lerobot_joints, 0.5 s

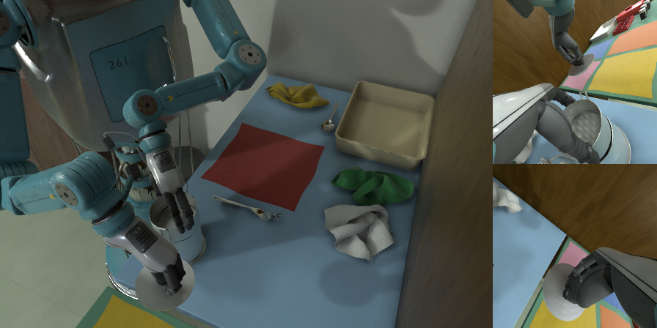R joints 36 25 -14 101 29 -87 9, 551 -257 982, 0 0 -100, 98 17 0, 16, tips 15 30 124, 20 63 125, 4 60 125. L joints 64 -5 -89 93 17 -89 86, 415 -144 945, 9 -8 -99, -98 17 -10, 96, tips 15 11 123, 21 -103 125, 4 -102 126. Torso joints 366. Base. Camera 889 -395 1582, -50 51 -70, 71 70 0
{"right_j1.pos": 36.0, "right_j2.pos": 25.4, "right_j3.pos": -14.4, "right_j4.pos": 100.8, "right_j5.pos": 28.7, "right_j6.pos": -86.9, "right_j7.pos": 9.2, "right_grip.pos": 16, "right_thumb_x.pos": 15.2, "right_thumb_y.pos": 30.5, "right_thumb_z.pos": 123.9, "right_index_x.pos": 20.4, "right_index_y.pos": 62.6, "right_index_z.pos": 124.7, "right_middle_x.pos": 4.1, "right_middle_y.pos": 59.6, "right_middle_z.pos": 124.9, "left_j1.pos": 64.2, "left_j2.pos": -5.3, "left_j3.pos": -88.8, "left_j4.pos": 93.2, "left_j5.pos": 17.0, "left_j6.pos": -89.0, "left_j7.pos": 86.4, "left_grip.pos": 100, "left_thumb_x.pos": 14.5, "left_thumb_y.pos": 10.6, "left_thumb_z.pos": 122.9, "left_index_x.pos": 21.4, "left_index_y.pos": -102.6, "left_index_z.pos": 125.2, "left_middle_x.pos": 4.1, "left_middle_y.pos": -102.1, "left_middle_z.pos": 125.7, "t1.pos": 366.4, "forward.pos": 0.0, "left.pos": 0.0, "turn_left.pos": 0.0}

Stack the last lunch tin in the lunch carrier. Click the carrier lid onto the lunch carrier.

{"right_j1.pos": 36.0, "right_j2.pos": 25.4, "right_j3.pos": -14.4, "right_j4.pos": 100.8, "right_j5.pos": 28.7, "right_j6.pos": -87.0, "right_j7.pos": 9.3, "right_grip.pos": 1, "right_thumb_x.pos": 15.8, "right_thumb_y.pos": 47.4, "right_thumb_z.pos": 118.8, "right_index_x.pos": 20.0, "right_index_y.pos": 52.0, "right_index_z.pos": 121.1, "right_middle_x.pos": 3.9, "right_middle_y.pos": 54.8, "right_middle_z.pos": 122.9, "left_j1.pos": 64.1, "left_j2.pos": -5.2, "left_j3.pos": -88.6, "left_j4.pos": 93.4, "left_j5.pos": 17.2, "left_j6.pos": -89.1, "left_j7.pos": 86.3, "left_grip.pos": 87, "left_thumb_x.pos": 14.5, "left_thumb_y.pos": -4.4, "left_thumb_z.pos": 125.9, "left_index_x.pos": 20.6, "left_index_y.pos": -97.2, "left_index_z.pos": 126.6, "left_middle_x.pos": 5.1, "left_middle_y.pos": -89.1, "left_middle_z.pos": 126.7, "t1.pos": 366.3, "forward.pos": 0.0, "left.pos": 0.0, "turn_left.pos": 0.0}
